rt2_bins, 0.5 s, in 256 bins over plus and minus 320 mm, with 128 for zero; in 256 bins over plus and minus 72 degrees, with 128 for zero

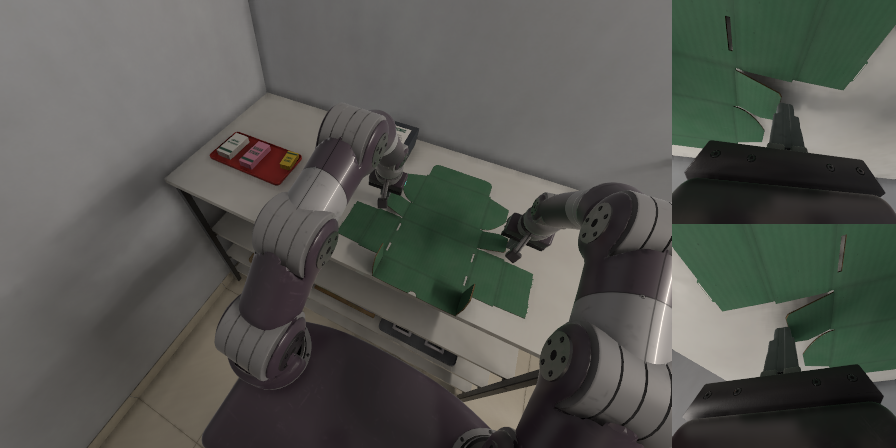R 601 -185 43, 30 -4 -95, 6 100 -2, 0. L 599 185 45, 30 4 -95, -7 100 2, 0. Base. Head 29 54. Camera 7 35 719, 51 28 -81, 48 -88 0

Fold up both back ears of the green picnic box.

0 128 124 116 131 127 128 254 128 132 117 125 128 128 254 128 128 128 128 128
